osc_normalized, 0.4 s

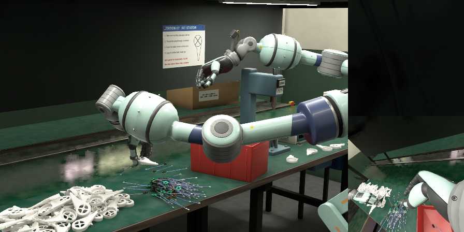R 634 176 307, -32 75 -58, 95 22 -24, 4, tips 15 33 125, 15 61 126, 6 44 74, -10 40 66. L 566 503 131, -1 -7 -100, -36 93 -6, 33, tips 15 -19 124, 24 -67 125, 6 -67 125, -10 -43 56. Camera -509 1371 539, 72 -67 -20, -68 -73 0

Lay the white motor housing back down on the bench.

[0.016, -0.047, 0.021, 0.000, 0.000, 0.000, 0.92, 0.000, 0.000, 0.000, 0.000, 0.000, 0.000, 0.000, 0.000, 0.000, 0.000, 0.000, 0.000, -0.039, 0.017, -0.288, 0.053, -0.004, -0.026, 0.63, 0.000, 0.000, 0.000, 0.000, 0.000, 0.000, 0.000, 0.000, 0.000, 0.000, 0.000, 0.000]
